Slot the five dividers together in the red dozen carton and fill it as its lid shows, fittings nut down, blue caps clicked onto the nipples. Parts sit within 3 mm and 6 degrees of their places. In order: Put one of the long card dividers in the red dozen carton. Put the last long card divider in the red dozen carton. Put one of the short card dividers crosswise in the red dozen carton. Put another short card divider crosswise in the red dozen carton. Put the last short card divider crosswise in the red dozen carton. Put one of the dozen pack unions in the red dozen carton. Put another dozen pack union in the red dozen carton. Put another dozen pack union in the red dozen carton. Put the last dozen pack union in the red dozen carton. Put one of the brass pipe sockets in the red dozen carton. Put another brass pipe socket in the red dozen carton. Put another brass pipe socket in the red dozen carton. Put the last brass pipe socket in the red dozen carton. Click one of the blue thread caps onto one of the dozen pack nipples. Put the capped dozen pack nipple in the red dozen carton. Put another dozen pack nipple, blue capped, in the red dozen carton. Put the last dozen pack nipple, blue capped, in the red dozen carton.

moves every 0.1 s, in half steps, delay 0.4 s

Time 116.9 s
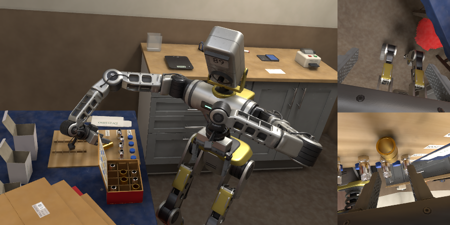C531 R452738571560558556432500573044e455672593 L554690477500600500420500560110e622652460

R500510500
R500502500
R500500500500500500460
R500500500500500500460
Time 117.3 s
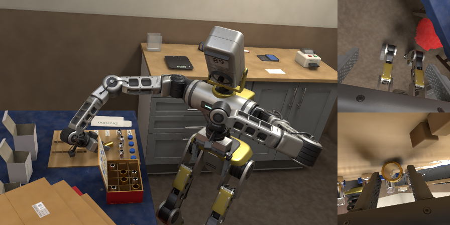C531 R452747571560557556432500574044e456677590 L554690477500600500420500560110e622652460

R500500500500500500465
hold
hold
hold
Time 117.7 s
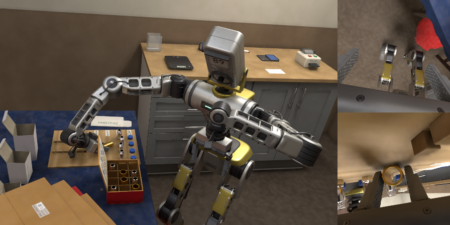C531 R452748571560558555432500574028e456678589 L554690477500600500420500560110e622652460

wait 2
R500468500
R500434500
R502406499e498446530 Le500500500
R503402501499502503500e503428527
R502432499492504513500e501450540
R499470498488508526500
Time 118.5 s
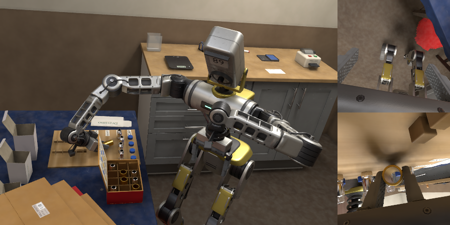C531 R452741571560558555432500574028e455674592 L554690477500600500420500560110e622652460

R497492497483510531500
R496498495483510531500
R498498494483510531500
R496498495482508532500
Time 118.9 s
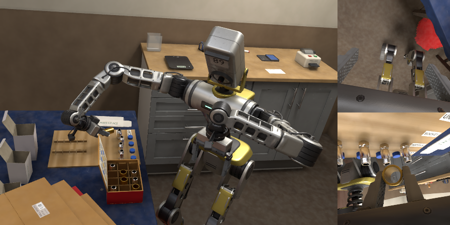C531 R452727571555567550435497576028e456664601 L554690477500600500420500560110e622652460

R497498497482508532500e511516562
R497498497483510531500
R495500498483510531500
R494500496482510532500
